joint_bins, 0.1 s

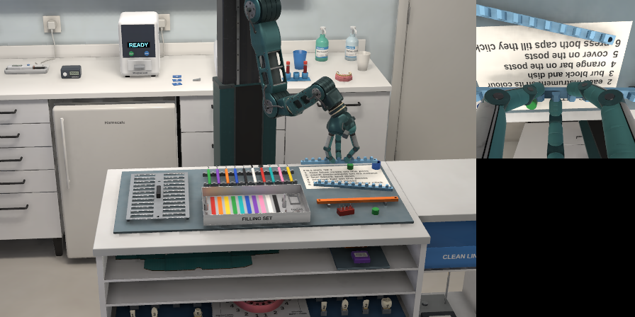R joints -19 11 115 17 -89 158, 443 158 76, 0 0 -100, -70 -72 0, 25, tips 0 -26 153, 23 13 153, -8 5 153. Torso joints 742. Base. Camera 2624 -856 1139, -87 26 -41, 29 96 0

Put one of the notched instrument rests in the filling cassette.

141 129 128 136 124 117 17 128 128 128 128 128 128 128 128 128 128 128 128 128
